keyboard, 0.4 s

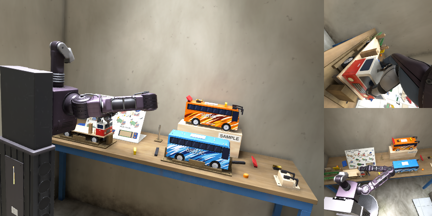R -322 442 1445, 3 87 50, -95 -13 28, 65, tips 13 2 105, 17 80 107, 4 78 106, -11 78 102, -23 77 91. Base. Camera 1358, 2 20 98, 99 -11 0

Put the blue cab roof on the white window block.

> r4 z11 thumb 0 3 0 index 0 3 -2 middle 0 -1 -1 little -1 1 0
